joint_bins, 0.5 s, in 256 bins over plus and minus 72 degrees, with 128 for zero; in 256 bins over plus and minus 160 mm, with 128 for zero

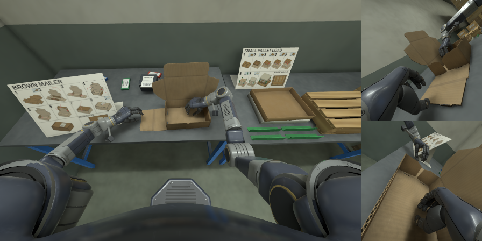R joints 6 37 -9 55 53 -82 -81, 558 -69 20, 4 20 -98, 18 96 21, 18, tips 16 32 123, 21 64 126, 4 65 125, -13 66 121, -28 68 109. L joints 77 55 -108 65 -18 49 62, 517 254 45, 43 -52 -74, -47 57 -67, 31, tips 15 -24 124, 23 -70 126, 6 -70 125, -10 -40 66, -22 -39 60. Torso joints 580. Base. Head 0 57. Camera 99 1 648, 54 0 -84, 0 -100 0

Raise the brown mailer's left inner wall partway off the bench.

128 128 128 127 128 128 128 64 126 125 129 128 128 128 128 128 128 128 128 128 128 128 128 128 128 128 127 128 129 128 82 128 128 128 128 128 128 128 128 128 128 128 128 128 128 128 127 128 128 128 128 128
